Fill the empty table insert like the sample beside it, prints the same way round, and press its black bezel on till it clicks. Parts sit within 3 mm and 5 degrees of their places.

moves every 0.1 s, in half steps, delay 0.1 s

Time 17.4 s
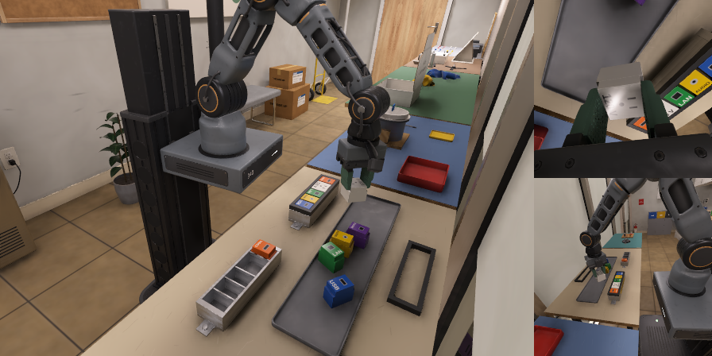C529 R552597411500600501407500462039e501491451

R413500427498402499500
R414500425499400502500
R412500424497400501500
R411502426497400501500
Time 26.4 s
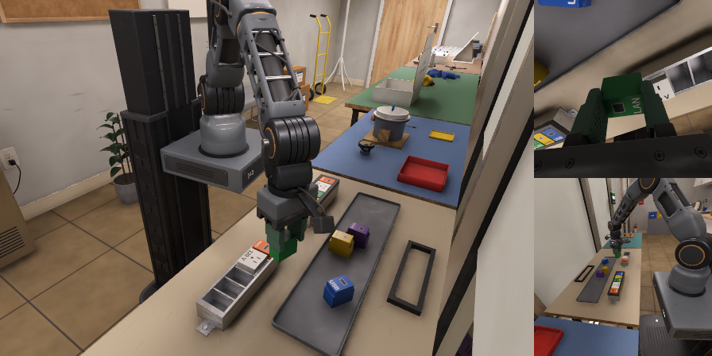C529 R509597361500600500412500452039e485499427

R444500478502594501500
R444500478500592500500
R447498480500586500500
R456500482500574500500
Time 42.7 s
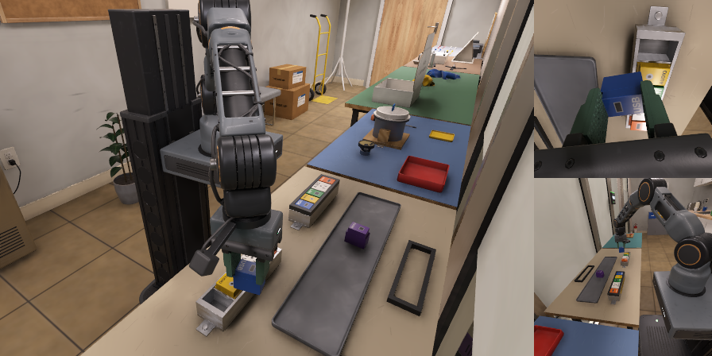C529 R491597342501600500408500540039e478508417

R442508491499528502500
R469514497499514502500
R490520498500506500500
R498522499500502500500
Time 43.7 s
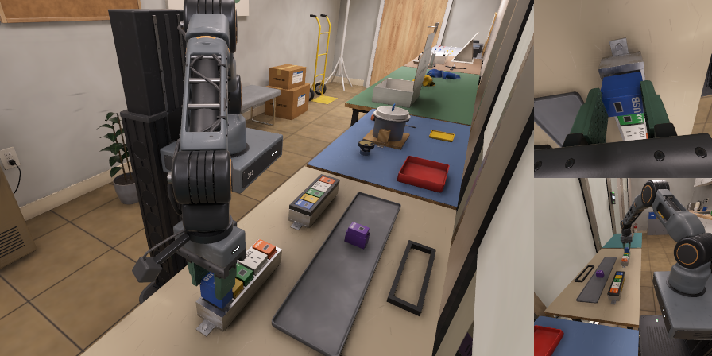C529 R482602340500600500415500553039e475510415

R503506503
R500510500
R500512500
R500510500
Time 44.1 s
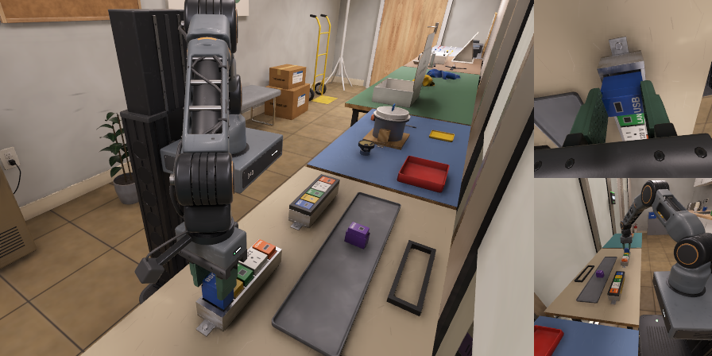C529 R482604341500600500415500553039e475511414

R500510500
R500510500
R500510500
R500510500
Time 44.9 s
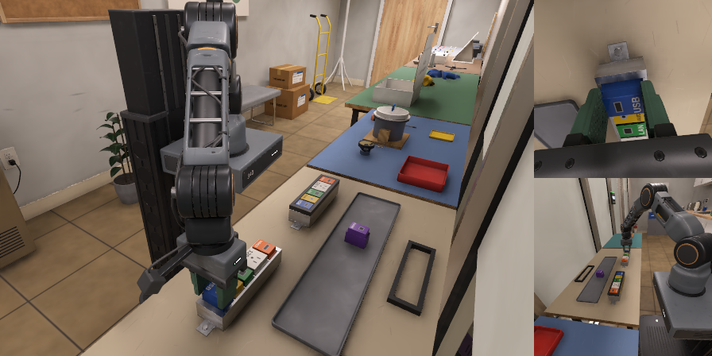C529 R482608341500600500415500553039e475513413

R500510500
R500508500
R500508500
R500504500500502500510
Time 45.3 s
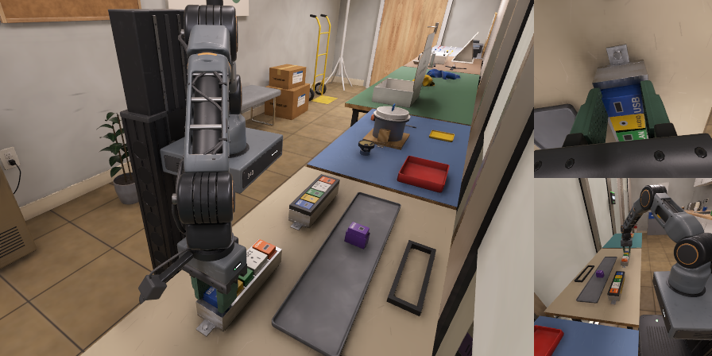C529 R482611341500600500415500553039e475514412

R500502500500502500509
hold
hold
hold
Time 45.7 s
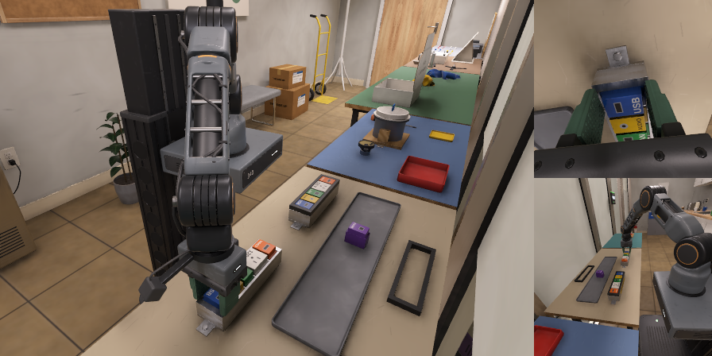C529 R482611341500600500416500554048e475514412

hold
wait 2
R500486500500500500524
R502476501
R514472504
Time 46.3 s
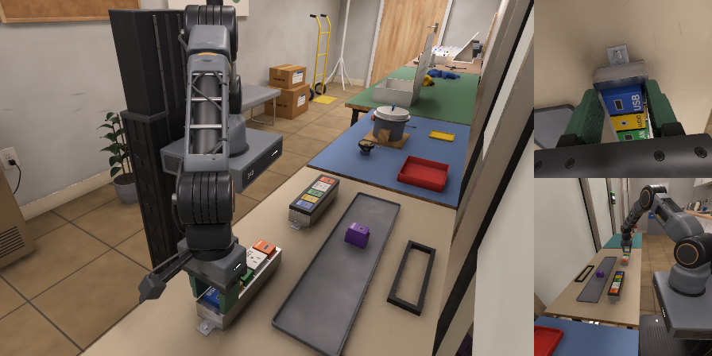C529 R483609341500600500416500554048e475513413

R532476508
R564486514
R593496523
R609500526
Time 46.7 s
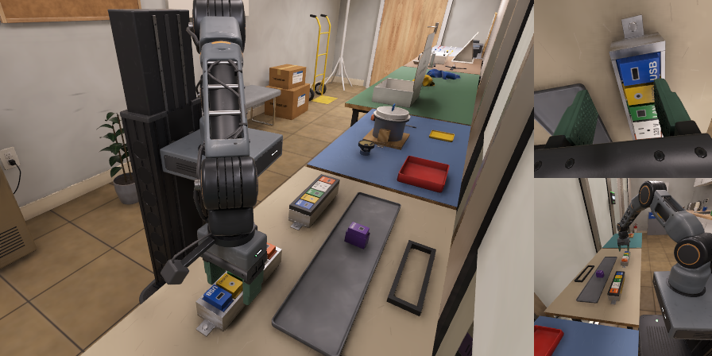C529 R496605344500600500416500554072e481510415

R615500527
R617500528
R616500529
R616500529
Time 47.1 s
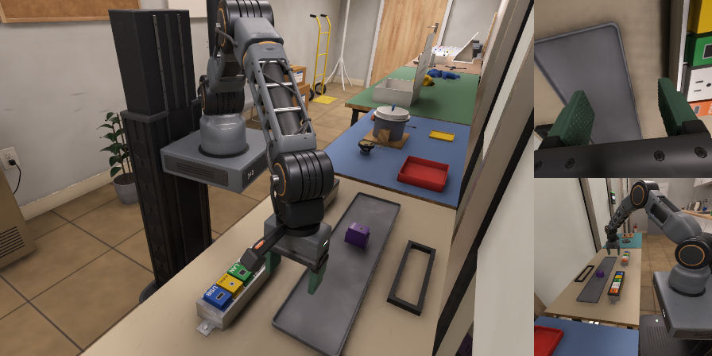C529 R522605351500600500416500554072e493511418

R617500528
R617500528
R617500528
R617500528
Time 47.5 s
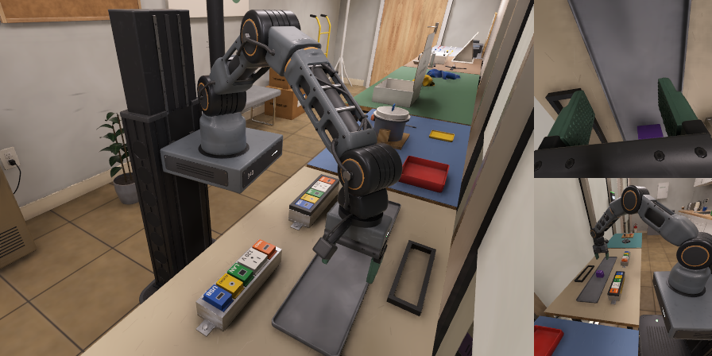C529 R548605357500600500416500554072e506517421

R615500529
R611500527
R599500524
R571508517
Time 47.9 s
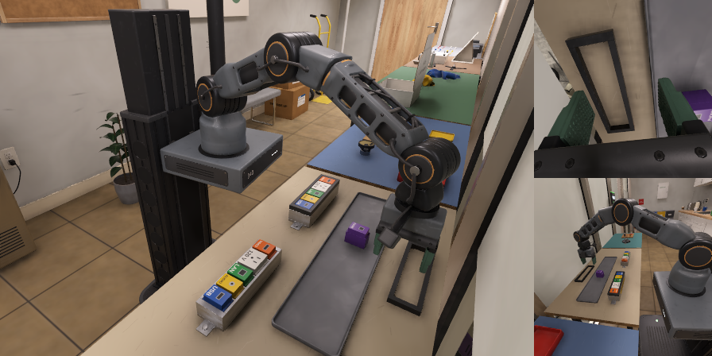C529 R572605363499600500416500554072e518528423

R542516509501500498500
R519522502
R504522500
R500514500
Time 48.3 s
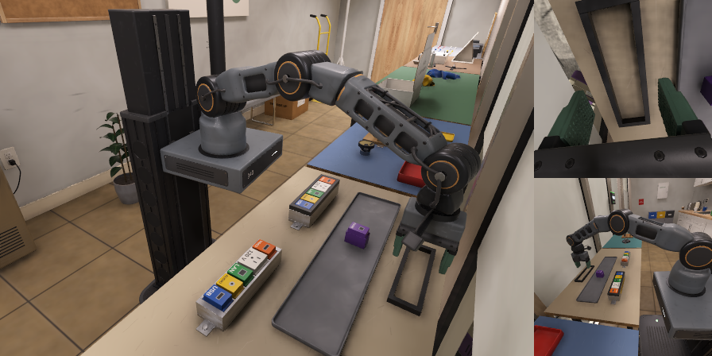C529 R578610365500600500416500554072e521534422

hold
hold
hold
R497508501
R497520501
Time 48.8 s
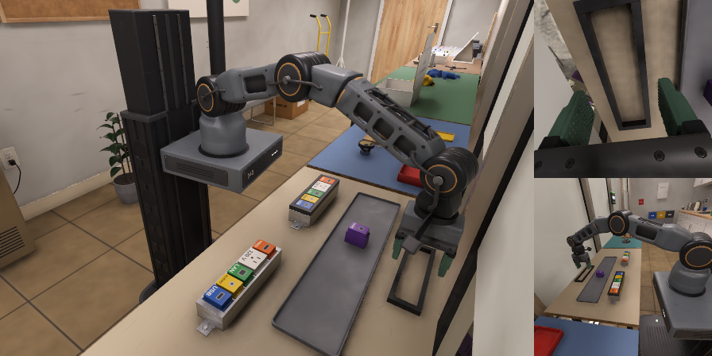C529 R578611365500600500416500554072e521534422

R499534502
R500544500500500500473
R500536500
R500522500
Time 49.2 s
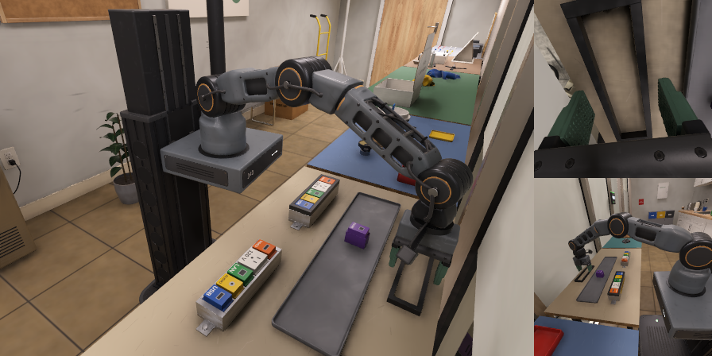C529 R577618365500600500416500554072e522538421

R500510500
R500504500
hold
hold
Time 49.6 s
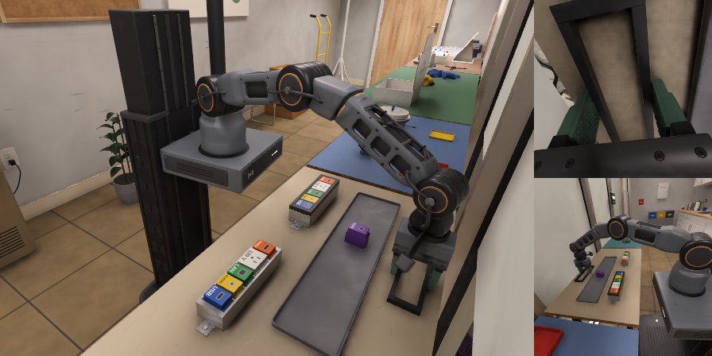C529 R577620365500600500416500554057e522539421

hold
hold
R500488500
R500472500
R500448500
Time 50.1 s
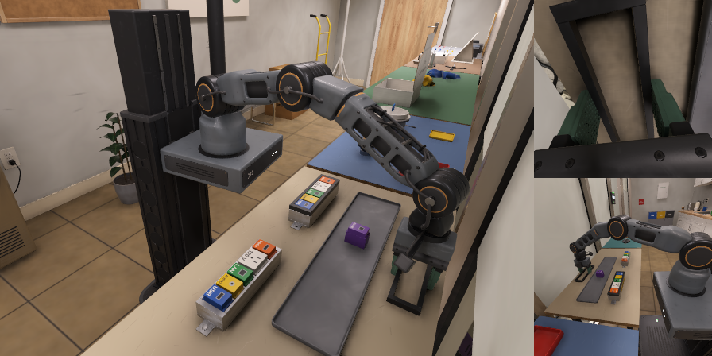C529 R577619365500600500416500554057e522537422

R497434501
R485438500
R469454497
R437474493
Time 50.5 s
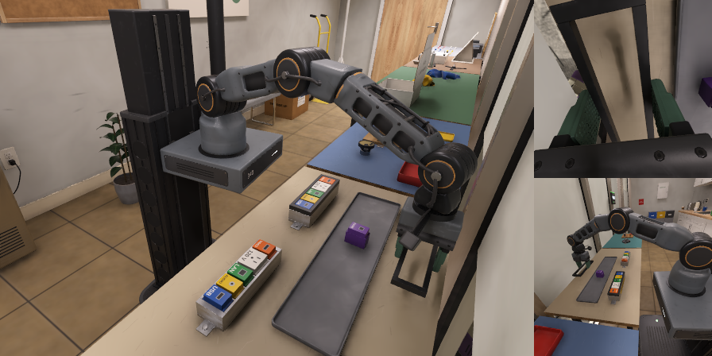C529 R575606365500600500416500554057e518528423

R408490490
R389498488
R382500488
R380500489
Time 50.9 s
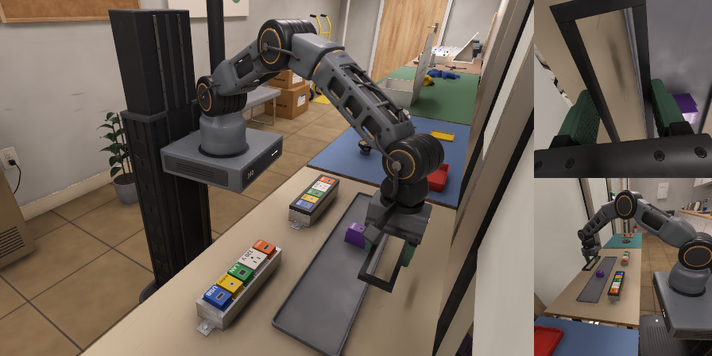C529 R554604362501600500416501554057e507514423

R380500489
R381500487
R381498487
R380498489499498502500
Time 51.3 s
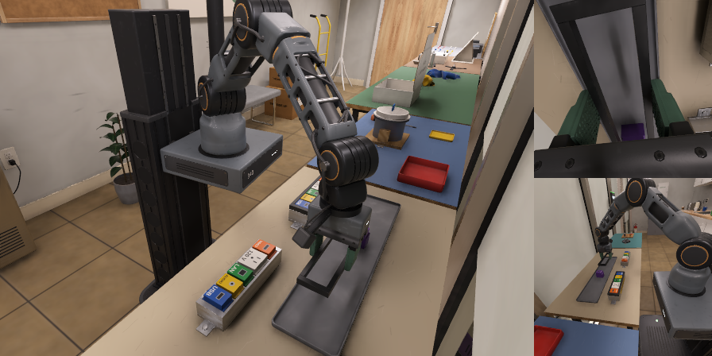C529 R528604359501600500416500554057e494506423

R380500489
R385500487
R393500488
R418502491
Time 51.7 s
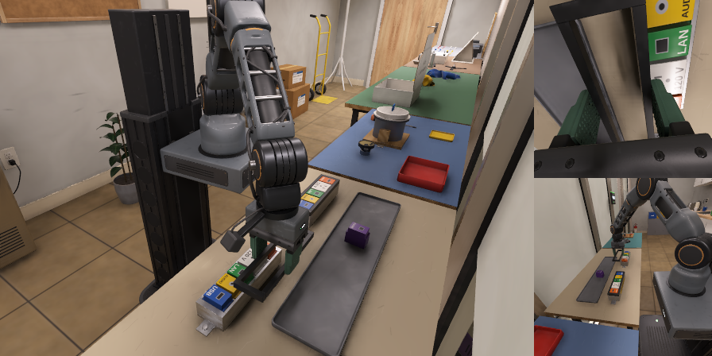C529 R502604356501600500415500553057e482503423

R448504494
R478510496
R494518499
R500514500
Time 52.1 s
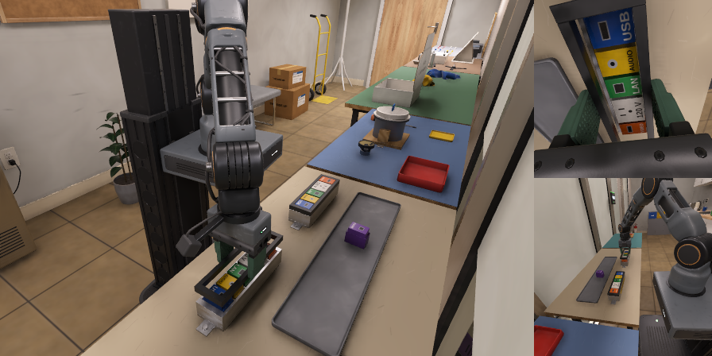C529 R491606355500600500415500553057e479503421

hold
hold
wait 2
R500502500
R500506500
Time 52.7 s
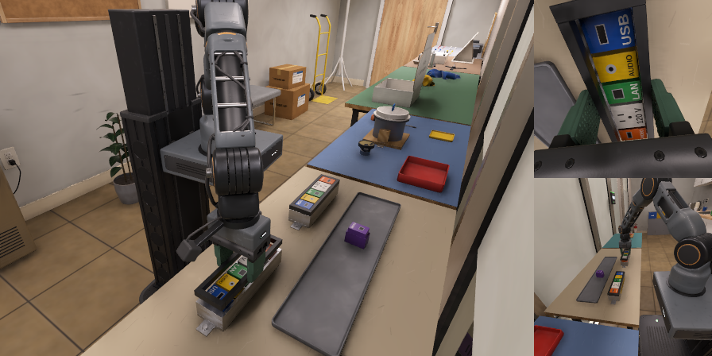C529 R492607355500600500415500553057e479504421

R500508500
R500508500
R500510500
R500510500
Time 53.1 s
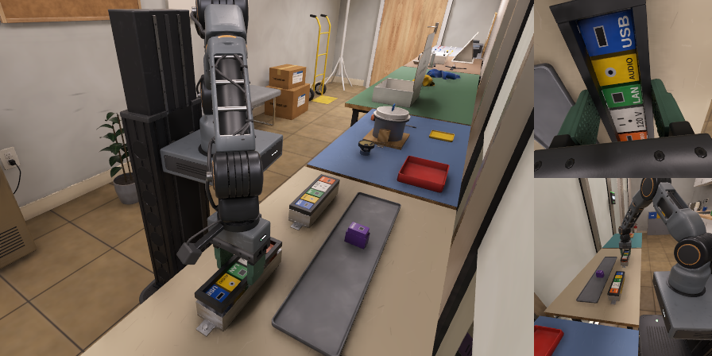C529 R492609355500600500415500553057e479505420

R500510500
hold
hold
hold
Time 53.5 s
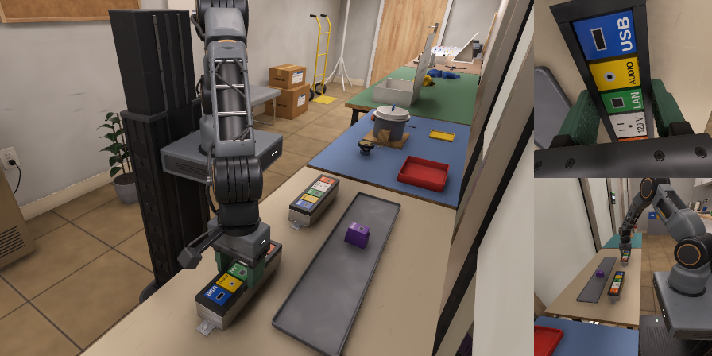C529 R492611355500600500415500553057e479505419

hold
R500506500
R500510500
R500516500
R500520500
R500526500
R498530499
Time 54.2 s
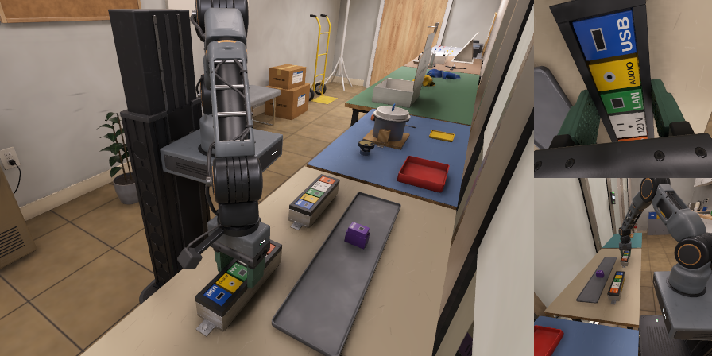C529 R492611355501600500415500553057e479506419

hold
hold
R499534497
R499540497
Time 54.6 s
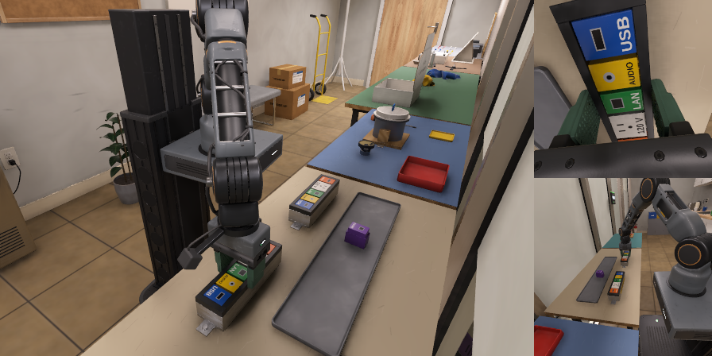C529 R492611355500600500415500553057e479506419

hold
hold
R499530497
R499518497
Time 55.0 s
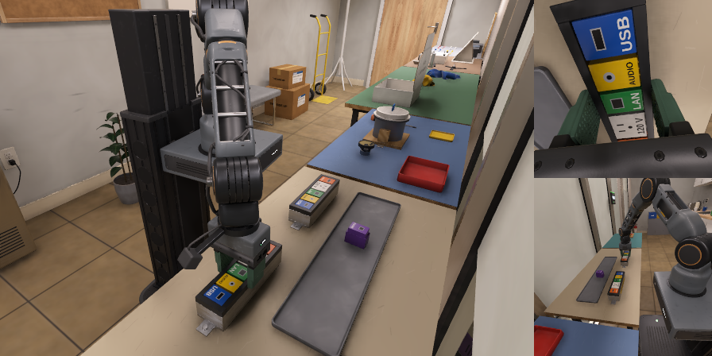C529 R492611355500600500415500553057e479506419

R499508497
R499498497
R498496499
hold
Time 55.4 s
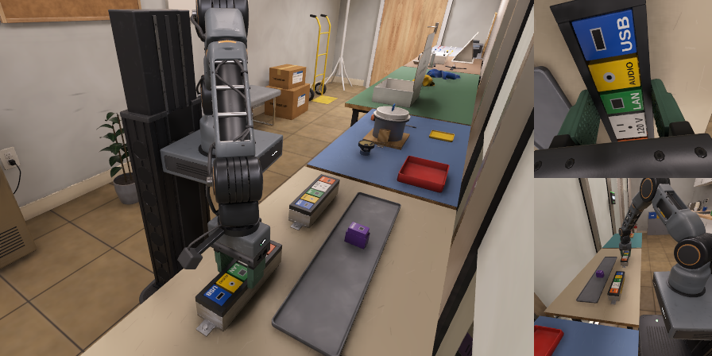C529 R492611355500600500415500553057e479505419

hold
R500498500
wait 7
R500500500500500500510
R500500500500500500509
hold
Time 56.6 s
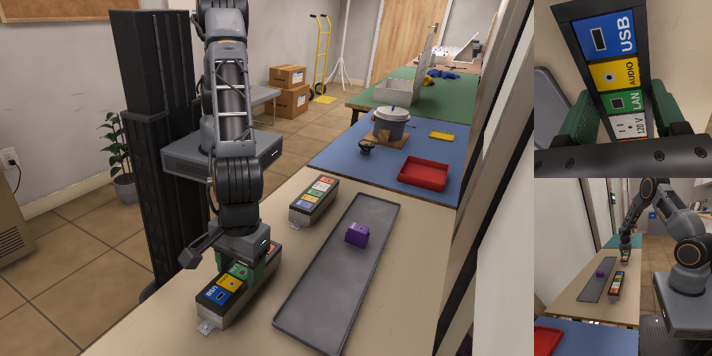C529 R492611355500600500415500553058e479505419

hold
R500496500
R500482500
R498464499
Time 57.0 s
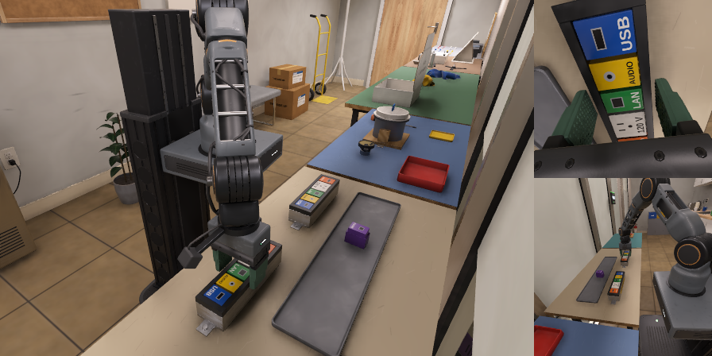C529 R492609355500600500415500553066e479505420

R497440501
R494418504
R483410512
R476416518
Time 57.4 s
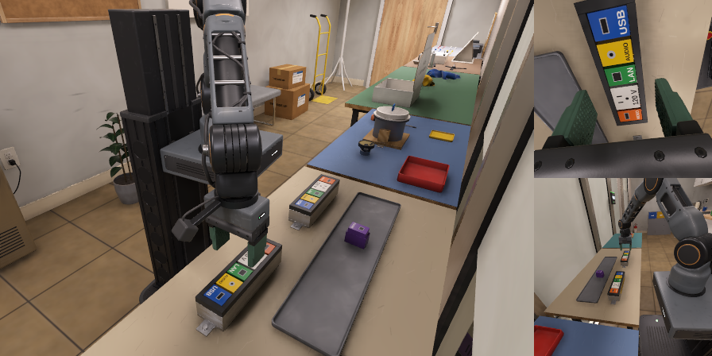C529 R490593356500600500415500553066e477497428

R478438514
R485462509
R494484504
hold
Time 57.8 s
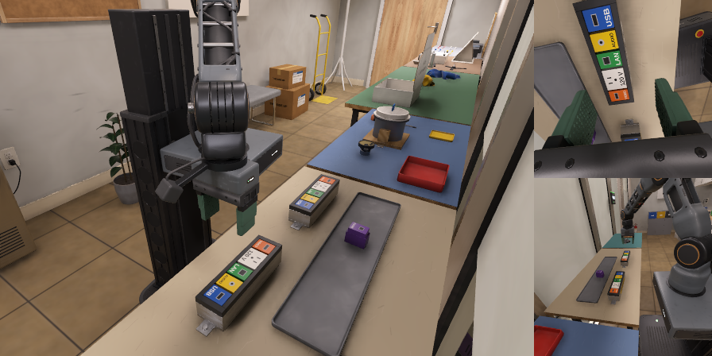C529 R486583359500600500415500553066e475493433

R500500500
hold
hold
hold
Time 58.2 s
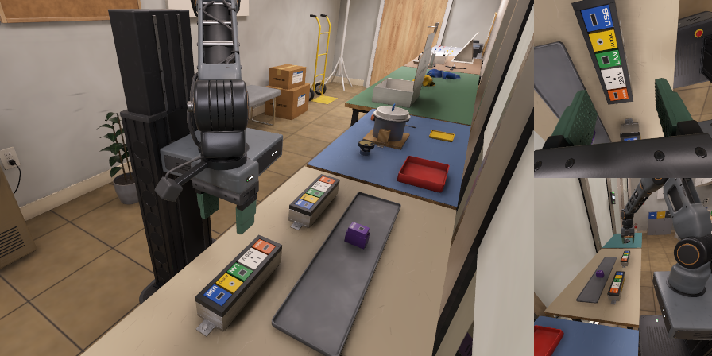C529 R486583359500600500415500553066e475493433

hold
hold
hold
hold
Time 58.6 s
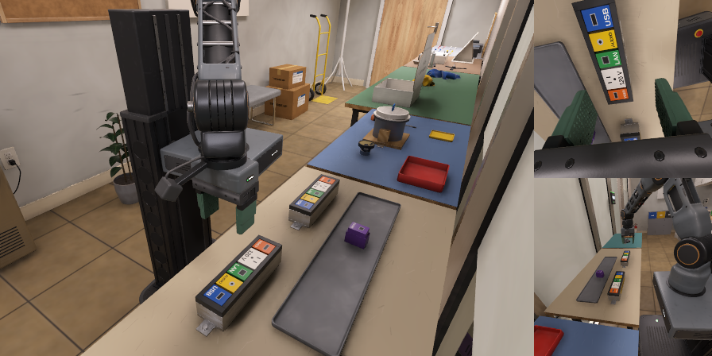C529 R486583359500600500415500553066e475493433

done
